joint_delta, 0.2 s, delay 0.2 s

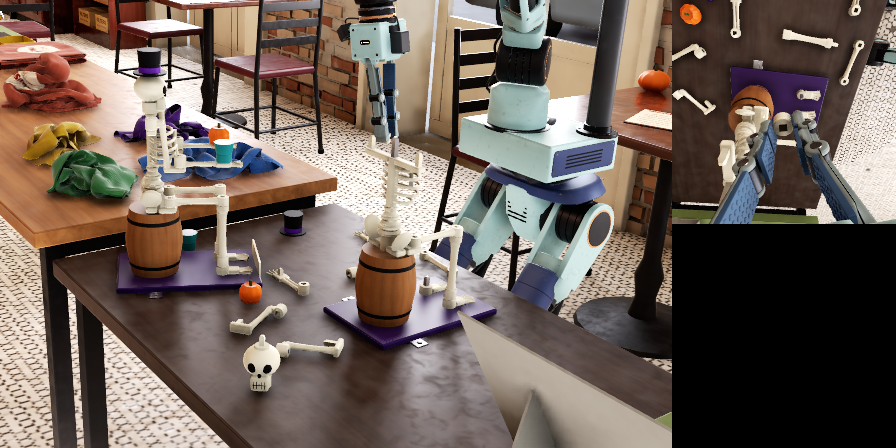R joints -33 31 -30 79 26 77 68, 549 171 317, -4 16 -99, -93 -37 -2, 20. Torso joints 309. Base. Camera 1569 1392 741, -56 -75 -36, -81 59 4

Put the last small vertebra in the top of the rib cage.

R511594505240534636675480
